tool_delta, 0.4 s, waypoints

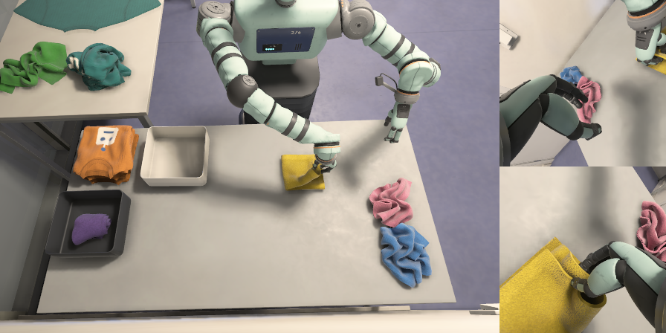R 206 991 454, -47 88 0, 88 47 0, 1, tips 14 34 103, 18 47 104, 3 48 104. L 409 836 509, 0 100 9, 7 -9 99, 39, tips 13 -14 104, 18 -65 105, 3 -65 105. Base. Camera 1797, -3 91 42, 100 3 0

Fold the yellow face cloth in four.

R501509504500500500499t501512495i499492497m500496498 L500500500500500500499t500500500i500499500m500500500 B500500500
